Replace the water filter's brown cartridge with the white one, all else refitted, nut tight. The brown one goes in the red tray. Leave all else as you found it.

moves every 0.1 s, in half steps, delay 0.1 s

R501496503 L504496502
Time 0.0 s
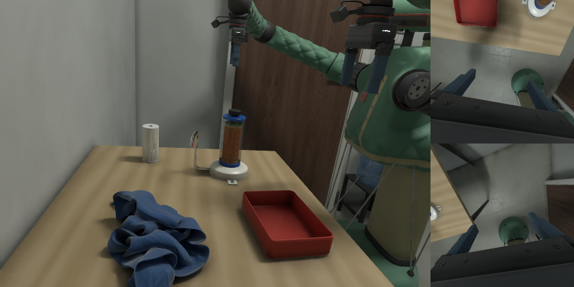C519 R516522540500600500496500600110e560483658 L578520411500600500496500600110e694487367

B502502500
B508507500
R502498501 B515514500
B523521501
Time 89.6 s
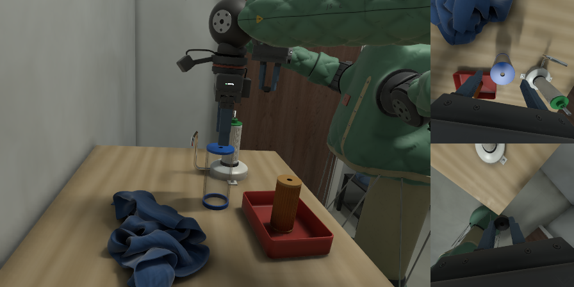C519 R541534478500600500414500551028e519489602 L505549392500600500496500600082e619484339

L501502503
L501512503
L501528503
L501540503
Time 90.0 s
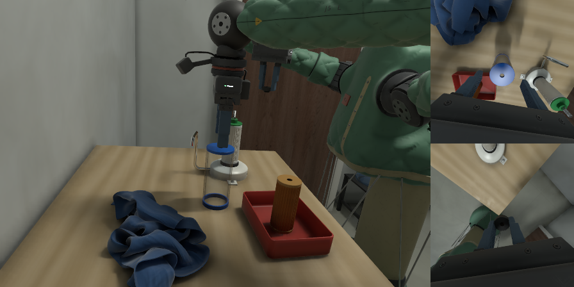C519 R541534478500600500414500551028e519489602 L505551392500600500496500600082e619484339

L502544501
L502540501
L503530503
L503518503
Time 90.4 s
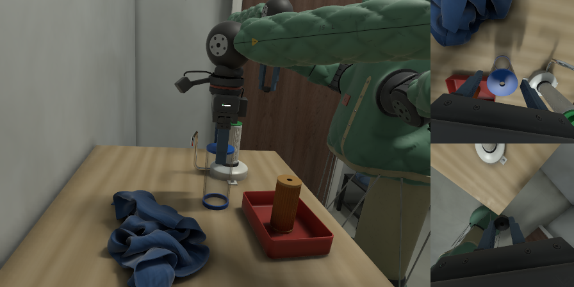C519 R540534478500600500414500551028e519489602 L505560392500600500496500600082e618486338

L502506501
L502500501
hold
L501496503500500500460
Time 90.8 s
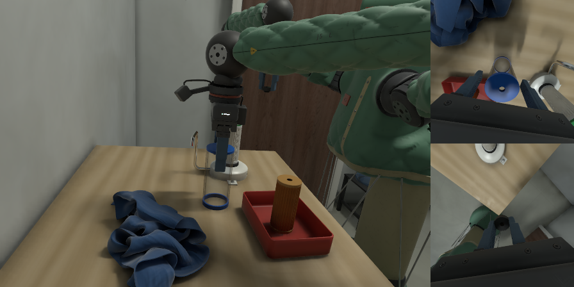C519 R541534478500600500414500551028e519489602 L505563392500600500496500600082e617486338

L502496501500500500460
L502496501500500500460
L504496502500500500460
L503496503500500500490
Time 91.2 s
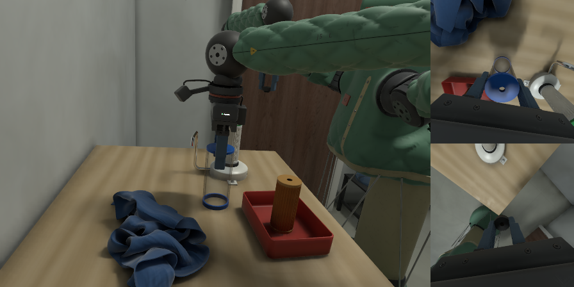C519 R540534478500600500414500551028e519489602 L505563392500600500496500600059e617487338

L501496503500500500490
L501496503500500500490
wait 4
L502486501
L504470502
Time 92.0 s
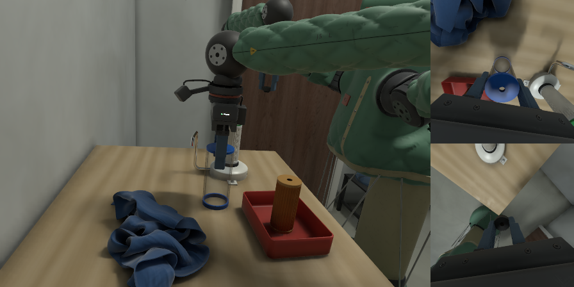C519 R540534478500600500414500551028e519489602 L505563392500600500496500600059e617486338

L503446503e496490505
L502422505e497482507
L503402508e495474511
L504388510e496464516
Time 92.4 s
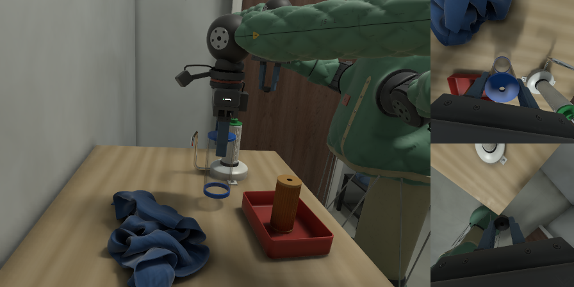C519 R540534478500600500414500551028e519489602 L505554392500600500496500600059e619485339

L506384518e492460519
L505380524e491454522
L509384536e488450525
L511392548e484448528
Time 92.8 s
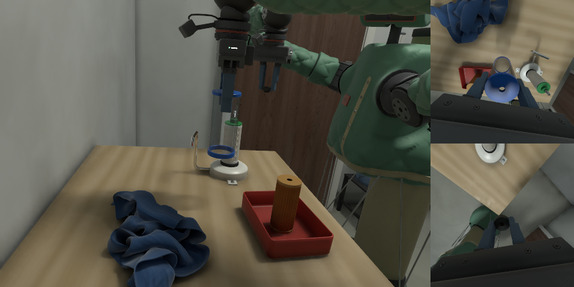C519 R540534478500600500414500551028e519489602 L505531395500600500496500600059e620477341

L517412565e479450530
L520430584e476452533
L523462598e471456534
L523486607e467460534
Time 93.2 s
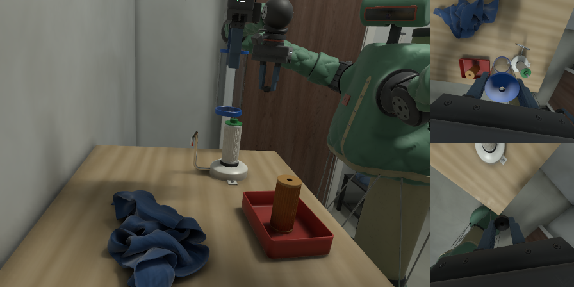C519 R541534478500600500414500551028e519489602 L508512410500600500496500600059e617464349

L524500605e465466533
L523508592e466474529
L516514567e469484522
L511516541
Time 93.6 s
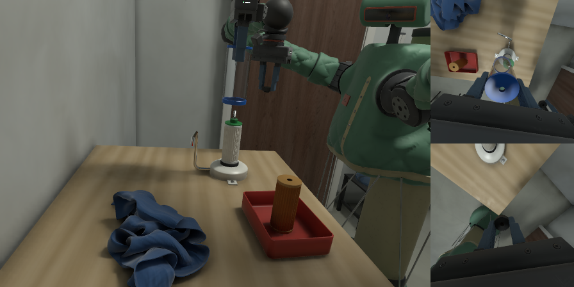C519 R540534478500600500414500551028e519489601 L513513430500600500496500600059e613457354

L506512518
L504508506
hold
hold
